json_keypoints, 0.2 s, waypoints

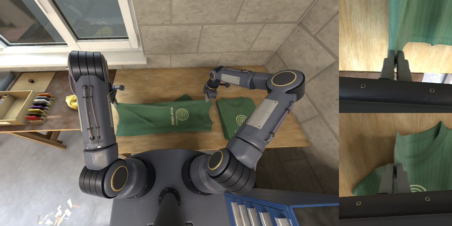R 525 -284 878, -8 0 -100, -100 1 8, 4. L 514 342 878, -8 0 -100, -100 0 8, 4. Base. Head -2 61. Camera 40 -3 1584, 48 -2 -88, -4 -100 0
{"right": {"points": [534.5, -284.8, 997.2, 536.8, -284.4, 876.6, 512.6, -284.2, 878.6]}, "left": {"points": [523.0, 341.9, 997.9, 501.8, 341.7, 879.2, 525.5, 341.7, 877.4]}, "base": [0.0, 0.0, 0.000], "head": [-0.042, 1.064]}

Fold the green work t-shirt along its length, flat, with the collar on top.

{"right": {"points": [493.9, -285.2, 1038.2, 493.4, -284.7, 917.8, 473.5, -284.6, 919.5]}, "left": {"points": [481.6, 342.2, 1038.7, 462.7, 342.1, 919.8, 482.7, 342.1, 918.3]}, "base": [-0.2, 0.4, 0.001], "head": [-0.044, 1.063]}
